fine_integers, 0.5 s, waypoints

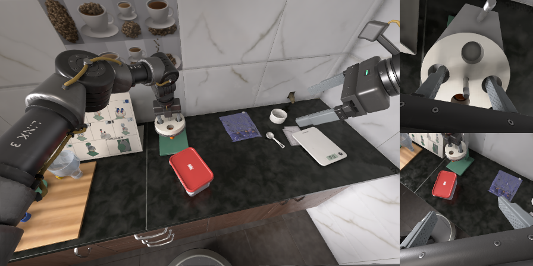R 427 -261 466, 41 49 -77, 83 -55 9, 110. L 680 130 168, 11 2 -99, 17 -98 0, 72. Base. Camera 129 -1 708, 66 -1 -75, -1 -100 0
42727,-26055,46598,-23944,-13414,-9290,11000,67983,13033,16812,-31111,-2702,-1671,7195,0,0,0

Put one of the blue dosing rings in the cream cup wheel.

42701,-26137,46614,-23944,-13415,-9290,11000,67998,14033,22812,-31128,-2688,-1624,7195,2,0,-5
